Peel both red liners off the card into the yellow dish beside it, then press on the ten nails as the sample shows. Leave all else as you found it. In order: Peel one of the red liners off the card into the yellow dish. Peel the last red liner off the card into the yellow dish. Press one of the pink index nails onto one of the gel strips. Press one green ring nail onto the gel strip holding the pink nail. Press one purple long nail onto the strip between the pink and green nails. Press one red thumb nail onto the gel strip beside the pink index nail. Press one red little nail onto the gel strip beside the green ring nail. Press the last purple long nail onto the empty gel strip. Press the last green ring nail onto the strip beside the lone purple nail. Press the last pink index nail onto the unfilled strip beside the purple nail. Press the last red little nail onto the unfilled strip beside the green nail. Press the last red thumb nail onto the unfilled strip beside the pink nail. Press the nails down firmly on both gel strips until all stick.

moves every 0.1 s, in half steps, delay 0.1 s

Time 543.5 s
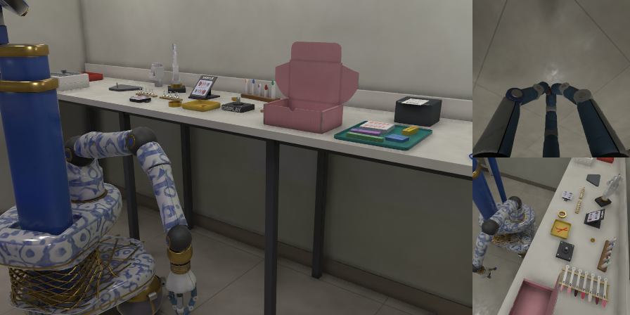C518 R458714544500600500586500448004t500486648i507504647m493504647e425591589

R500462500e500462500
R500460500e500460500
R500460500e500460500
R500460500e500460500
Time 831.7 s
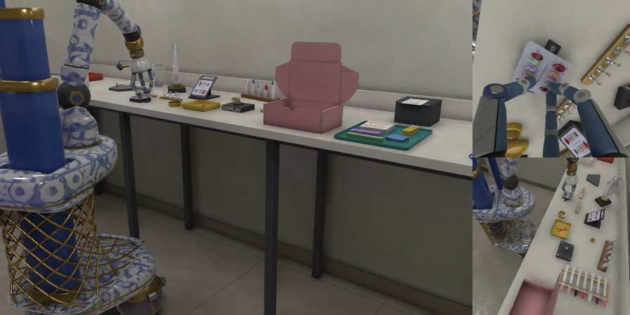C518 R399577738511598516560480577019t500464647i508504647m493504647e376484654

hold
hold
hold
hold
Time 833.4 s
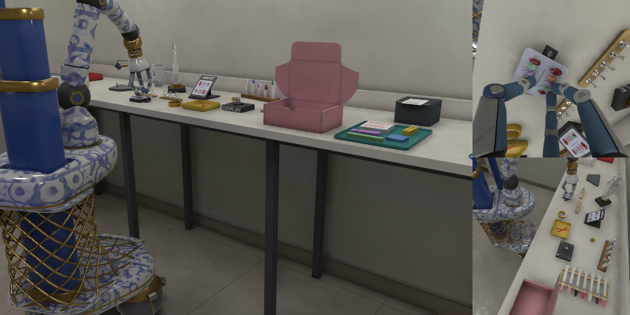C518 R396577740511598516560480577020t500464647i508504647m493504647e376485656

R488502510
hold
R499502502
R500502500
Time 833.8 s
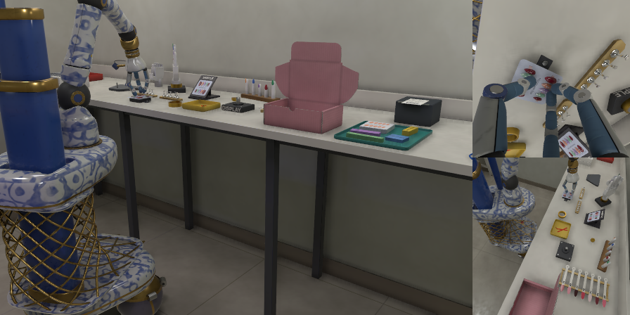C518 R393577742512598516560480577020t500464647i508504647m493504647e376485657

hold
hold
Rt500501500
hold
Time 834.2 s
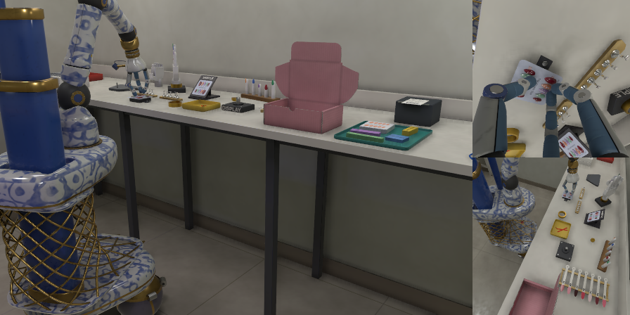C518 R393577742511598516560480577019t500464647i508504647m493504647e376485657

Rt500501500
Rt500499500
Rt500499500
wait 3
R500502500
hold
hold
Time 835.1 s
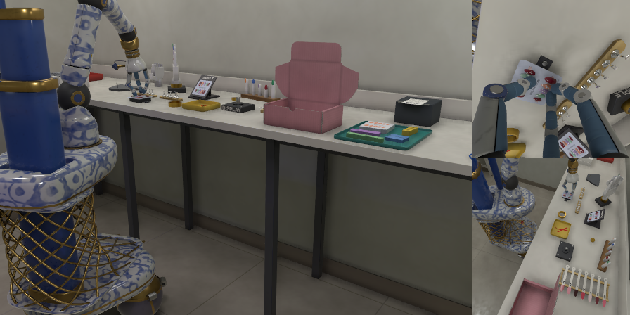C518 R393578742511598516560480577019t500465646i508504647m493504647e377485657

hold
hold
R500498500t500500501
hold
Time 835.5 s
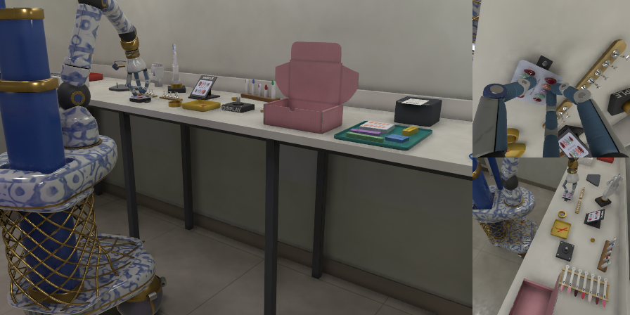C518 R393578742511598516560480577019t500465646i508504647m493504647e377485657

R500496500
hold
hold
hold
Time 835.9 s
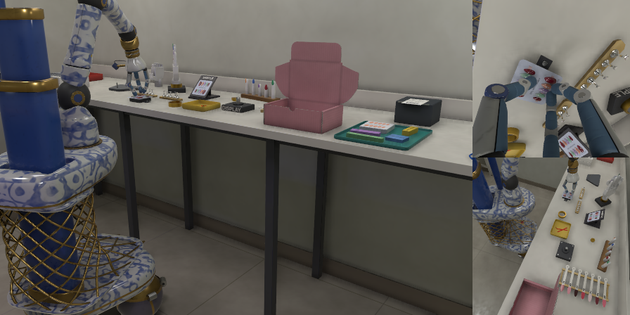C518 R393577742511598516560480577019t500465647i508504647m493504647e376485657

R494498503t500500499
R490498506
R489500508
R493502505
R496504503
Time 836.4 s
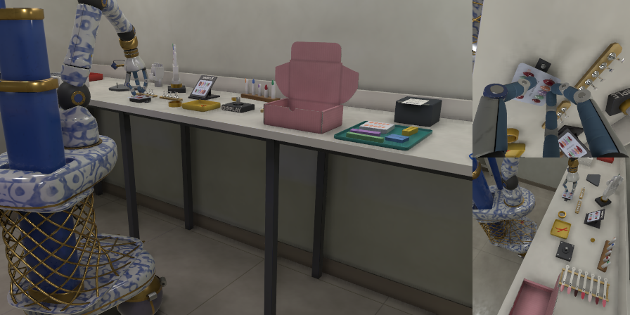C518 R392577743511598516560480577019t500465646i508504647m493504647e376485658

hold
hold
hold
hold
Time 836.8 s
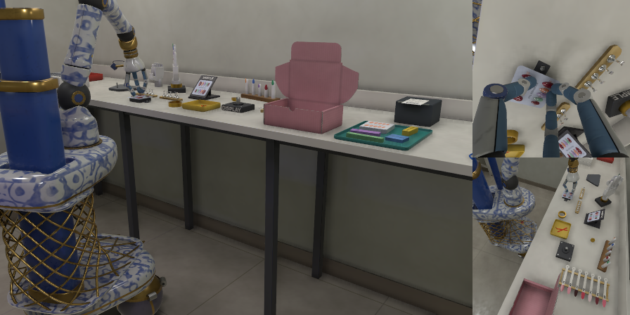C518 R391577744511598516560480577019t500465646i508504647m493504647e377486658

hold
R500500500
hold
hold
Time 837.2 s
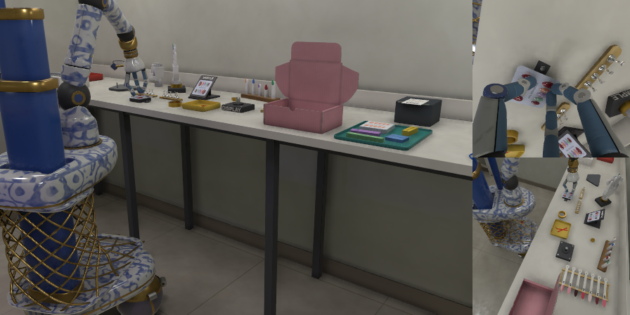C518 R391577744511598516560480577019t500465646i508504647m493504647e377486658

hold
hold
hold
R500502500
hold
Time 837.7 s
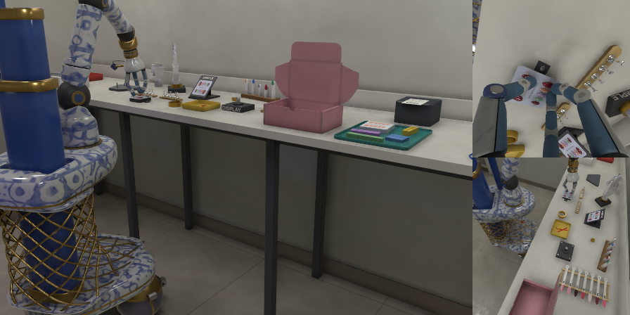C518 R391578744511598516560480577019t500465646i508504647m493504647e377486658

hold
R500500500t500499501
R500498500
Rt500498501
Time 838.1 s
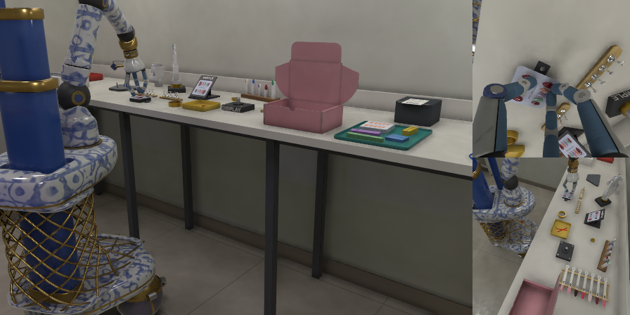C518 R391578744511598516560480577019t500465646i508504647m493504647e377486658

R500498500
R500498500
R500496500t500499500
Rt500500499
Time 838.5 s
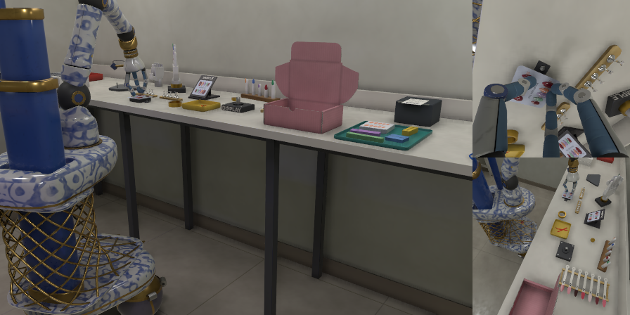C518 R391577744511598516560480577020t500464647i508504647m493504647e376485658

hold
hold
hold
R503500504
R505498507t500500501
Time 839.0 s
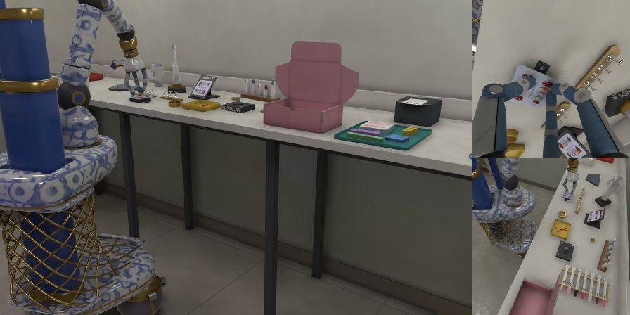C518 R391577744511598516560480577019t500464646i508504647m493504647e377486658

R507498508
R507500508
hold
R503500504
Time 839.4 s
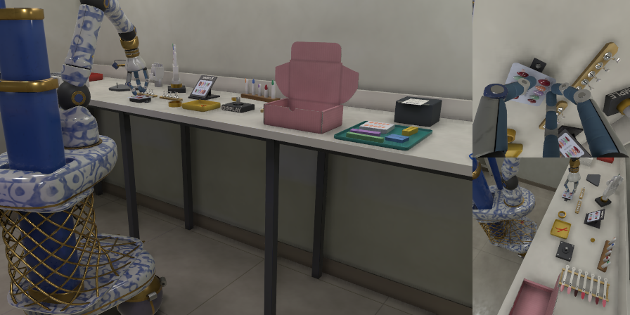C518 R393577745511598516560480577019t500464647i508504647m493504647e378486659

hold
hold
hold
R494498490
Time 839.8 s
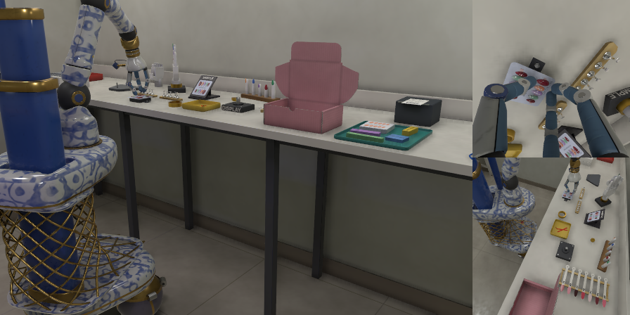C518 R393577746511598516560480577019t500464647i508504647m493504647e378486659

R487498482
R487502482
R492506489
R496506495
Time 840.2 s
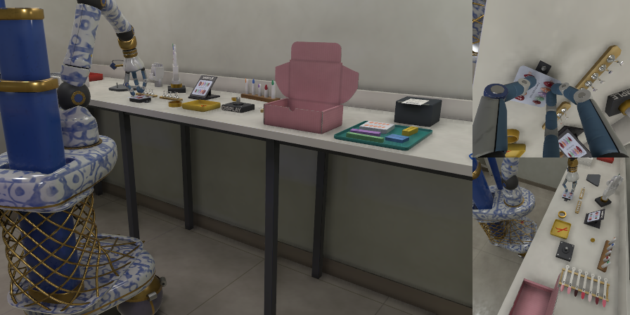C518 R391577743512598516560480577019t500465647i508504647m493504647e375485657

R496504498t500499500
R498504499t500498500
R500504500t500497500
R500506500t500495500
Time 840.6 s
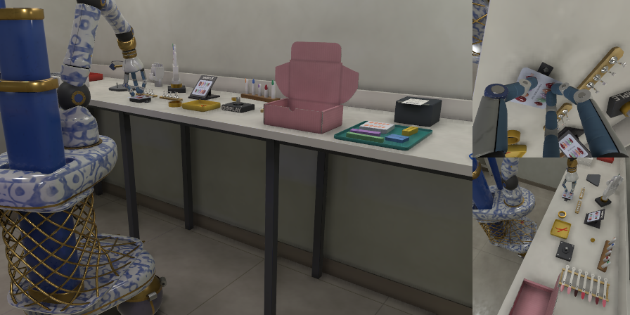C518 R390578742511598516560480577018t500466646i508504647m493504647e375485657

R500506500t500494500
R500506500t500493501
R500506500t500492502
Rt500492503
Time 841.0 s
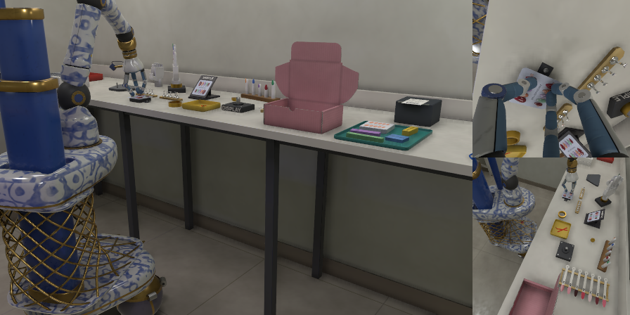C518 R390578742511598516560480577018t500466645i508504647m493504647e376485657

Rt500492504
Rt500493504
Rt500493504
Rt500491504
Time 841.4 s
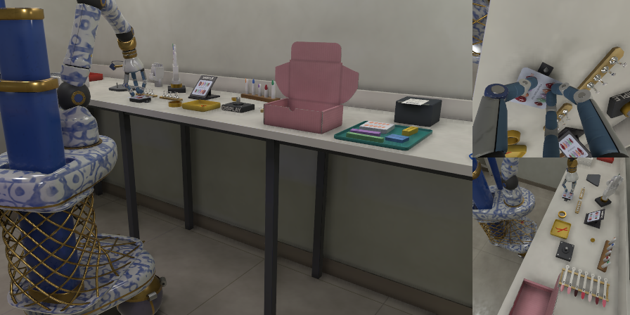C518 R390578742511598516560481578018t500467647i508504647m493504647e376485657

Rt500490503
Rt500488501
Rt500487500
Rt500488499
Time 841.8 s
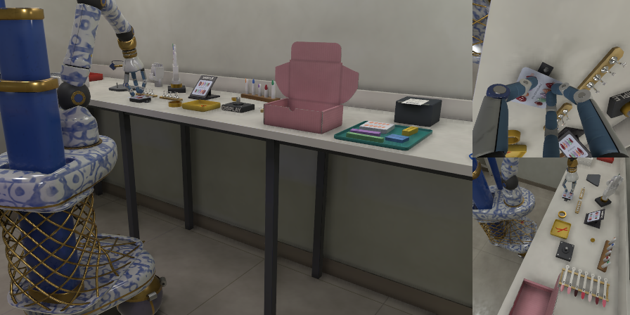C518 R390578742511598516560481578018t500466646i508504647m493504647e376485657

Rt500488499
hold
Rt500494501
R500502500t500500503
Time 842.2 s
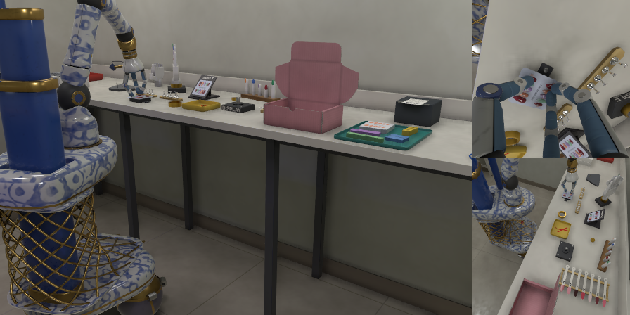C518 R390578742511598516560481577022t500460644i508504647m493504647e376485657

Rt500504504
R500500500t500503503
hold
R503502504
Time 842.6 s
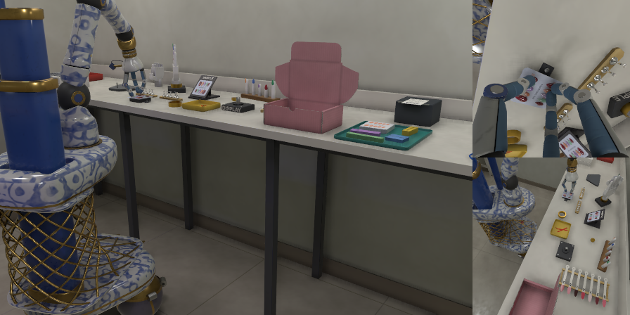C518 R390577742511598516560481578021t500462648i508504647m493504647e375485657

R503500504
R502500501
R502498501
hold
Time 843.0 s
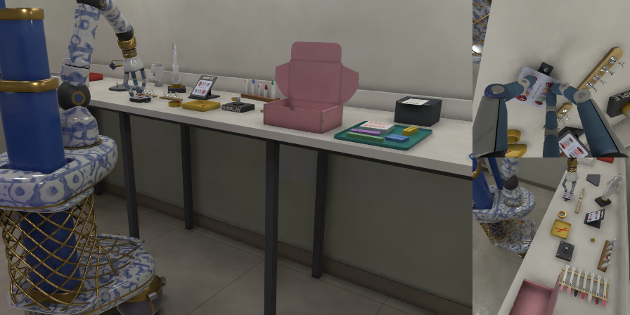C518 R390577742511598516560481577020t500463648i508504647m493504647e375485657

R500498500
hold
R500498500
hold
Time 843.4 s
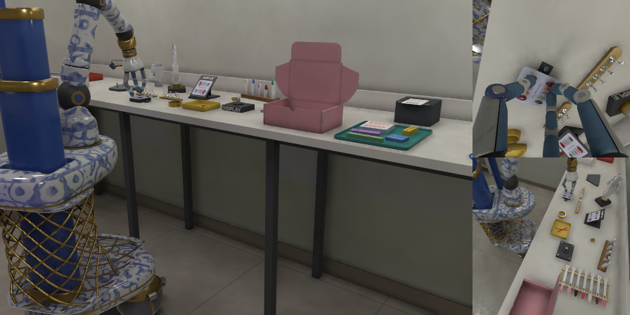C518 R390577742511598516560480577020t500463648i508504647m493504647e375485657

hold
Rt500501499
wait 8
R503500504
R505500507
R505504507
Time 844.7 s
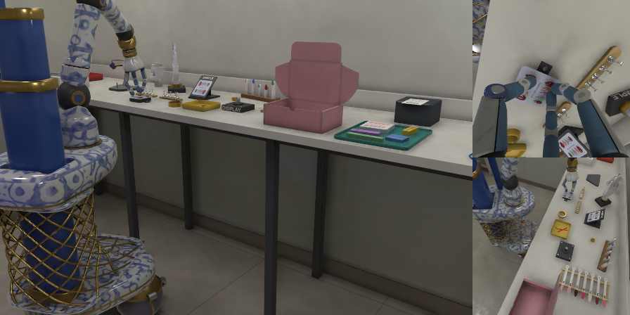C518 R391577743511598516560480577019t500464647i508504647m493504647e376485657

R504506505e512504504
Re511502501
R502502501t500500499
hold
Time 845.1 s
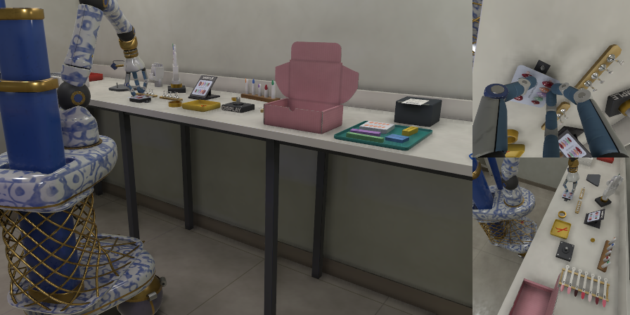C518 R391577744511598516560480577019t500465647i508504647m493504647e377486658

Rt500500499
hold
Rt500499500
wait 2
Rt500500501
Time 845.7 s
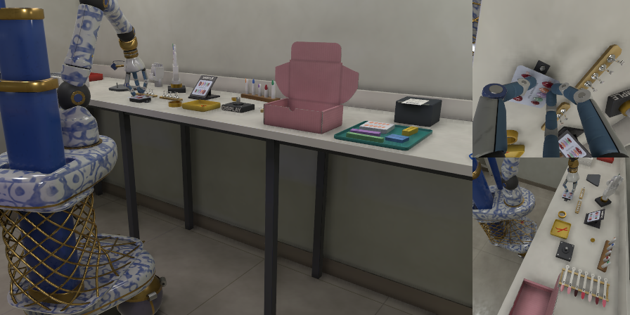C518 R391577744511598516560480577019t500465646i508504647m493504647e377486658

hold
Rt500501502
R500502500
Rt500500501
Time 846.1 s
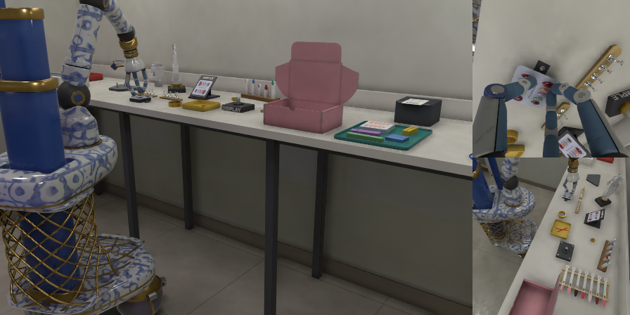C518 R391577744511598516560480577018t500466647i508504647m493504647e377486658

Rt500499499
Rt500497498
Rt500495497
Rt500495498
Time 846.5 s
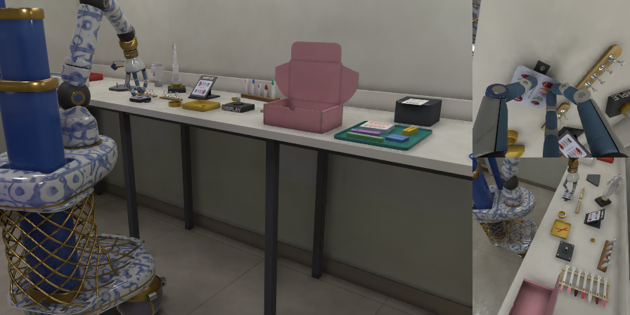C518 R391578744511598516560480577019t500465646i508504647m493504647e378486658

Rt500495499
Rt500497501
Rt500501503
Rt500505504
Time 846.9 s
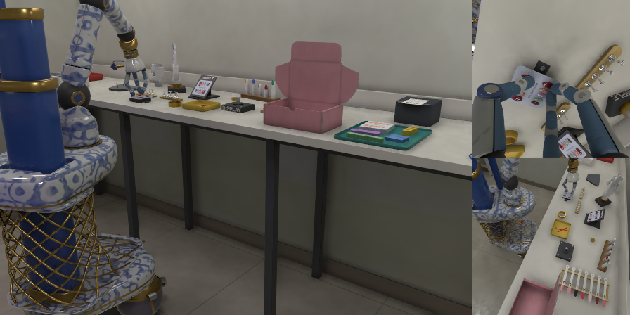C518 R391578744511598516560480577021t500462645i508504647m493504647e378486658

Rt500505504
Rt500506503
Rt500503501
R500498500t500499499
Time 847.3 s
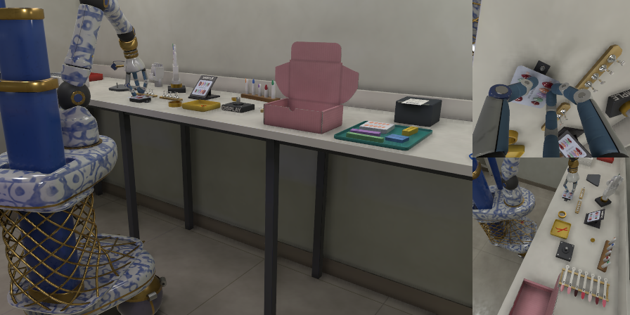C518 R391578744511598516560480577016t500469649i508504647m493504647e378486658

Rt500493497
R500496500t500495498
R500496500
R500496500
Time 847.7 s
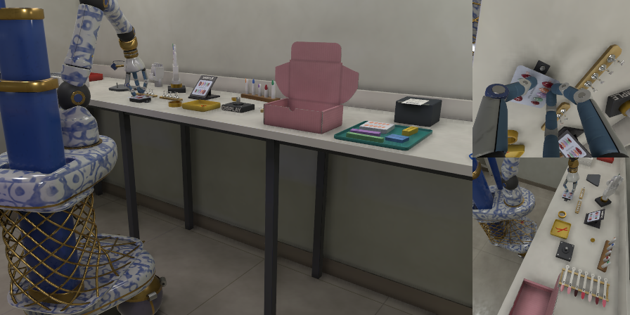C518 R391577744511598516560480577019t500464647i508504647m493504647e377486658

R500496500
hold
R500498500
hold
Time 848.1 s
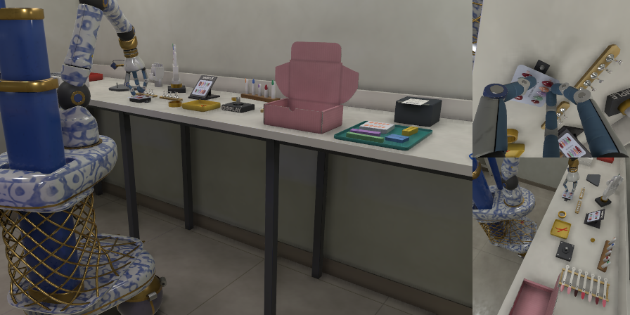C518 R391577744511598516560480577019t500464647i508504647m493504647e377486658

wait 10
R500502500
R500504500
R500504500
hold
R500502500
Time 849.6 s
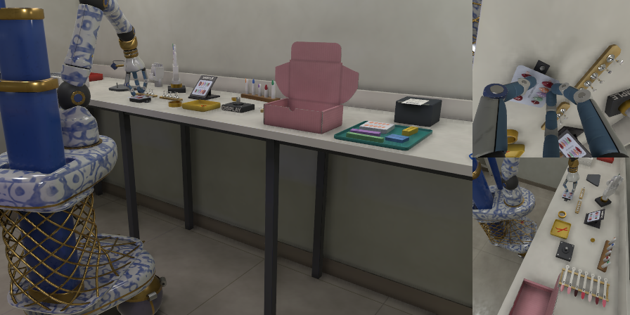C518 R391577744511598516560480577019t500464647i508504647m493504647e377486658

hold
Rt500501500
Rt500501499
hold
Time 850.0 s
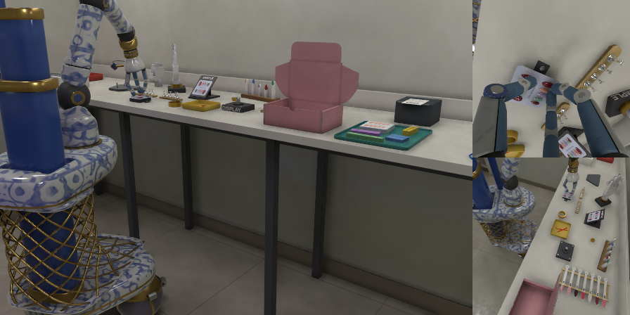C518 R391577744511598516560480577019t500465647i508504647m493504647e377486658

Rt500499500
hold
hold
hold
hold
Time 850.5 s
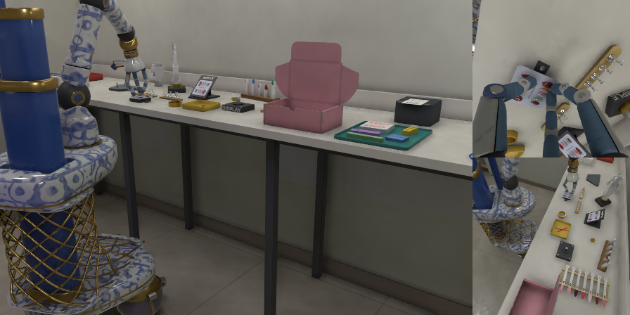C518 R391578744511598516560480577019t500465646i508504647m493504647e377486658

hold
R500502500
Rt500500501
hold
hold
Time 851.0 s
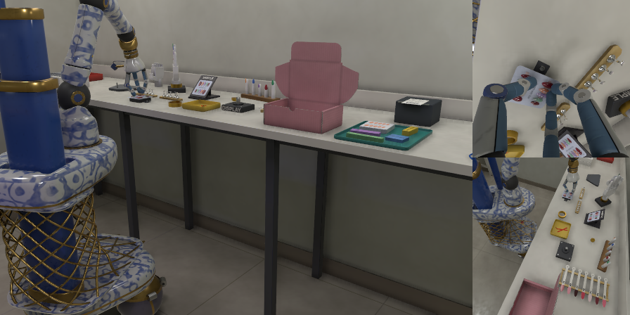C518 R391578744511598516560480577018t500466646i508504647m493504647e378486658

Rt500498500
Rt500497500
R500498500
Rt500496499
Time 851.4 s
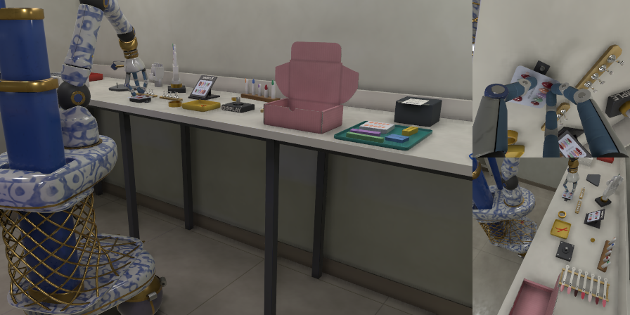C518 R391578744511598516560480577018t500465646i508504647m493504647e378486658

R500496500t500496499
hold
R500496500t500499501
R500496500t500502501
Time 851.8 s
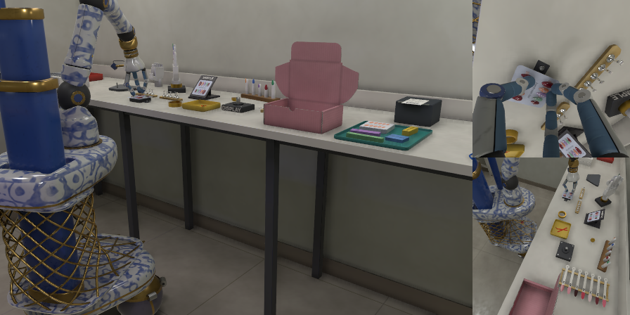C518 R391577744511598516560480577021t500462646i508504647m493504647e377486658

R500496500
hold
Rt500501500
hold
R501500498
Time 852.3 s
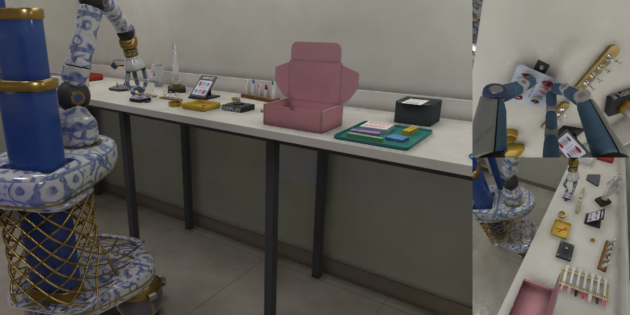C518 R391577744511598516560480577019t500464646i508504647m493504647e377486658

R509498491
R516498481
R525498473
R527500469
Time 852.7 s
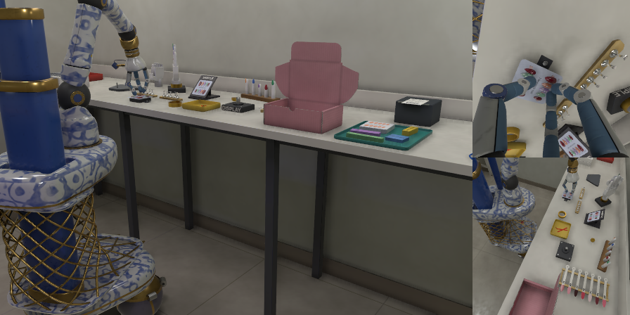C518 R395576740511598517560480577019t500464646i508504647m493504647e376485655

R522502475
R515504485
R507504495
hold
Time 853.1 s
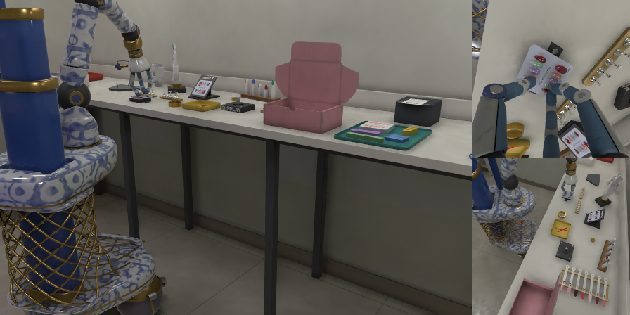C518 R398577737511598517560480577019t500464646i508504647m493504647e375484653

hold
hold
R500502500t500501500
R500504500
R500504500t500502500
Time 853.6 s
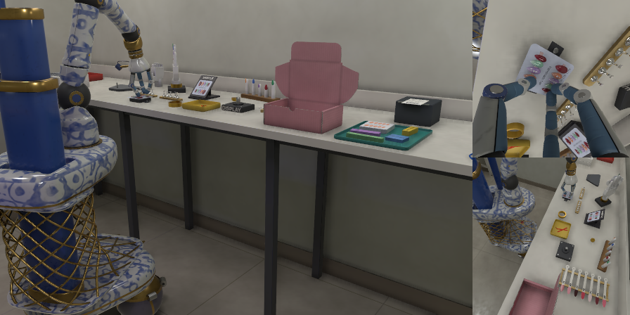C518 R398577737511598516560480577019t500465646i508504647m493504647e375484653

R500506500
hold
R502508501t500500501
Rt500498501
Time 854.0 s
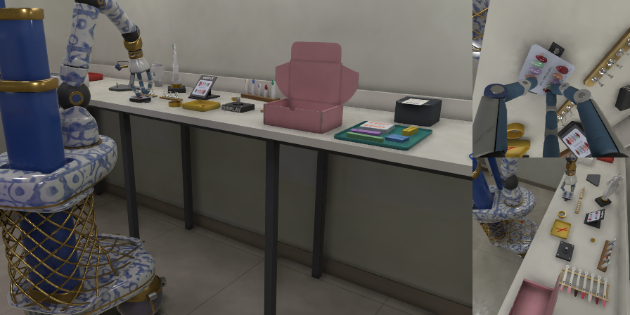C518 R398577737511598516560481578018t500467646i508504647m493504647e375484653

R501508503t500497502
R501510503t500495502
Rt500493502
Rt500492502
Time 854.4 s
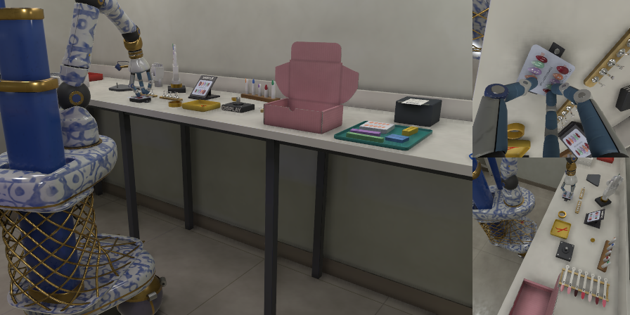C518 R398577737511598516560481578018t500467646i508504647m493504647e375484654

R502512501t500490502
Rt500490502
Rt500489502
Rt500488502
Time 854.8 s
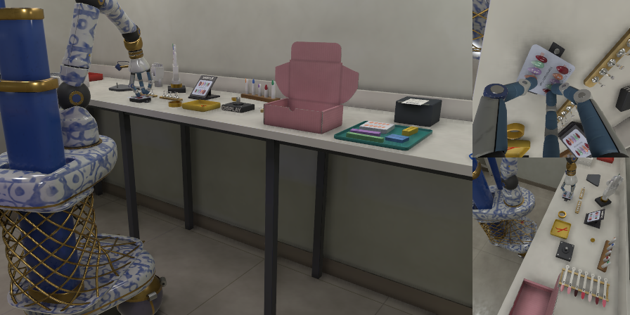C518 R398578737511598516560481578018t500466646i508504647m493504647e376484654

hold
Rt500488503
Rt500489503
Rt500489504
Rt500490504
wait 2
R502510501
R502508501t500489502
R500506500t500489501
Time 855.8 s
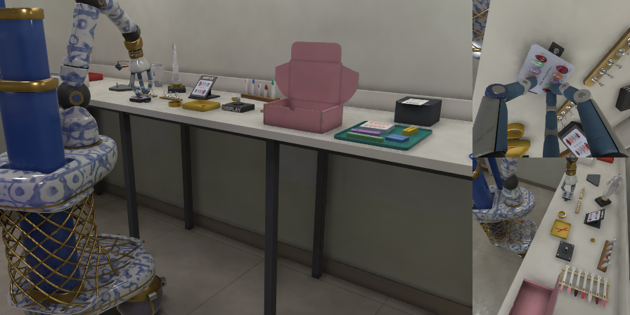C518 R398577737511598515560481578019t500465647i508504647m493504647e375484654

R500504500t500490500
Rt500491499
R500502500t500494499
R500500500t500499500
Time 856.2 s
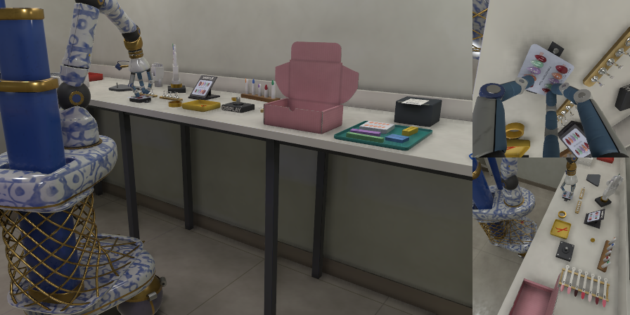C518 R398577737511598516560481578023t500459646i508504647m493504647e375484653

R500498500t500506500
R500496500t500513500
Rt500510500
Rt500502501
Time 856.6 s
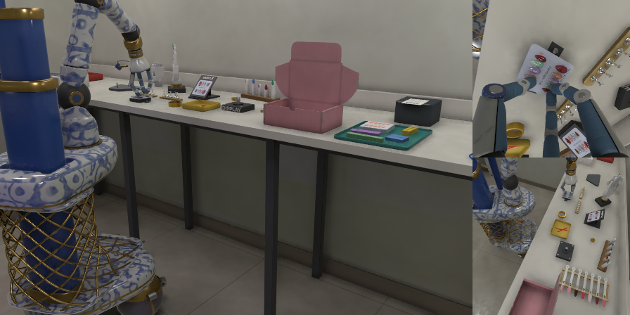C518 R398577737511598516560480577016t500469646i508504647m493504647e375484653

Rt500496501
hold
Rt500497500
hold
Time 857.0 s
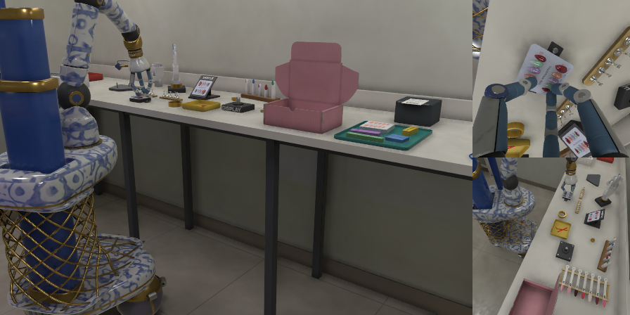C518 R398577737512598516560480577019t500464647i508504647m493504647e375484653

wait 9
R504498502
R504498505
R503502506
R503504504
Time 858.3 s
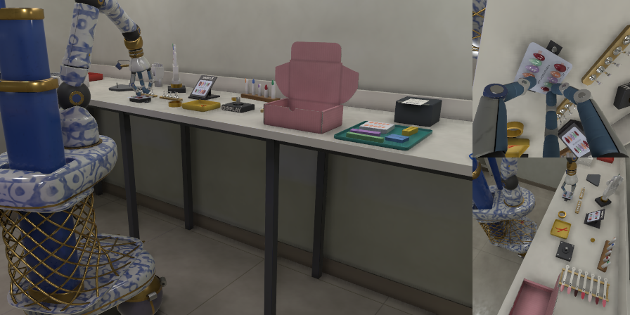C518 R399577738512598516560480577019t500464647i508504647m493504647e375484654

hold
R502502501
hold
hold
